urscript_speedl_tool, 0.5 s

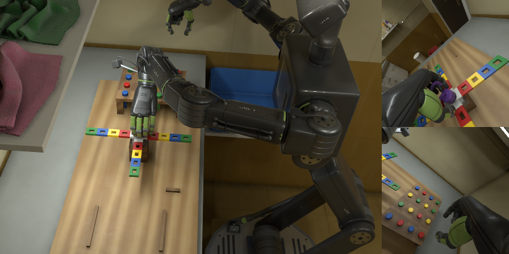R 10 883 1457, 0 100 0, -100 0 3, 21, tips 15 21 125, 15 72 125, 6 43 74, -10 40 66, -21 39 59. L -102 1020 1104, -1 100 -1, 13 1 99, 42, tips 15 -18 124, 21 -75 126, 4 -75 125, -13 -76 122, -28 -78 110. Base. Camera 1161, 4 67 74, 100 -6 0

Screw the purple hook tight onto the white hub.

speedl(in_tool([-0.001, 0.000, 0.000, 0.00, 0.00, 0.00]), a=5) # right
rq_move(199) # right
set_thumb([0.000, 0.000, 0.000]) # right
set_index([0.000, 0.000, 0.000]) # right
set_middle([0.000, 0.000, 0.000]) # right
set_ring([0.000, 0.000, 0.000]) # right
set_little([0.000, 0.000, 0.000]) # right
speedl(in_tool([0.003, -0.001, 0.000, 0.01, 0.00, 0.26]), a=5) # left
rq_move(186) # left
set_thumb([0.002, -0.024, -0.003]) # left
set_index([0.000, 0.021, -0.003]) # left
set_middle([0.000, 0.012, -0.002]) # left
set_ring([0.000, 0.019, 0.000]) # left
set_little([0.000, 0.019, -0.001]) # left
set_base([0.000, 0.000, 0.000])
